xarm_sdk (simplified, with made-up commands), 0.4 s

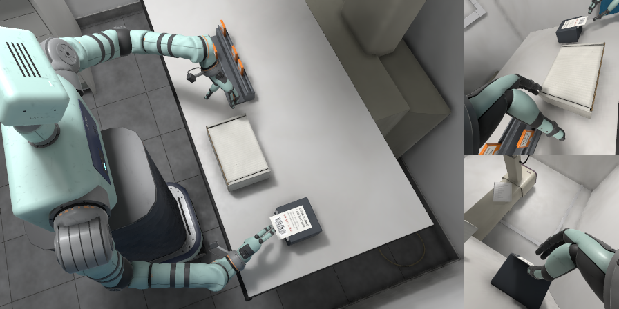R 440 -297 91, 80 34 -50, 53 0 85, 24, tips 13 20 105, 17 57 105, 3 58 105. L 447 152 159, -26 -13 -96, -81 58 14, 81, tips 12 7 104, 17 -86 105, 4 -86 106. Base. Camera 279 -446 1217, 12 35 -93, 94 -34 -1
right.set_servo_cartesian([440.2, -297.2, 90.7, 120.3, -10.4, 107.1])
right.set_gripper_position(256)
right.move_thumb(13.0, 20.5, 104.7)
right.move_index(17.2, 57.2, 105.5)
right.move_middle(3.2, 57.5, 105.0)
left.set_servo_cartesian([446.7, 152.5, 158.6, 171.8, -14.8, -123.4])
left.set_gripper_position(850)
left.move_thumb(12.4, 7.2, 104.3)
left.move_index(17.5, -86.4, 105.1)
left.move_middle(3.6, -85.7, 105.5)
base.move(0.0, 0.0, 0.0)

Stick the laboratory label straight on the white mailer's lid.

right.set_servo_cartesian([451.5, -297.7, 84.2, 120.3, -10.4, 107.1])
right.set_gripper_position(255)
right.move_thumb(13.0, 21.0, 104.4)
left.set_servo_cartesian([446.7, 152.3, 158.6, 171.8, -14.8, -123.5])
left.set_gripper_position(849)
left.move_thumb(12.4, 7.1, 104.4)
left.move_index(17.4, -86.4, 105.1)
left.move_middle(3.7, -85.6, 105.4)
base.move(0.1, 0.0, 0.0)
